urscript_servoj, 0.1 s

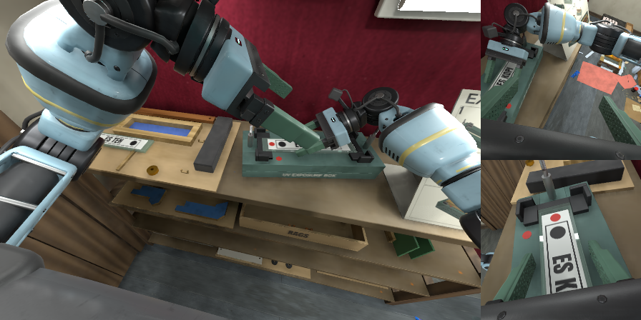R joints 104 22 -64 55 -61 79 -75, 636 -68 75, -15 80 -58, 98 18 0, 72. L joints 107 26 -41 121 -95 80 14, 440 -9 295, 22 -79 -58, -96 -26 0, 110. Torso joints 347. Base. Camera 212 16 427, 67 14 -73, 20 -98 0
servoj([1.8163, 0.3909, -1.1247, 0.9565, -1.0676, 1.3826, -1.3096]) # right
rq_move(87) # right
servoj([1.8611, 0.4510, -0.7240, 2.1087, -1.6537, 1.3887, 0.2398]) # left
rq_move(0) # left
set_torso([0.347])
set_base([0.000, 0.000, 0.0000])

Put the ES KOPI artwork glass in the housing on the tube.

servoj([1.8224, 0.3926, -1.1241, 0.9598, -1.0673, 1.3872, -1.3013]) # right
set_base([0.000, 0.000, 0.0001])
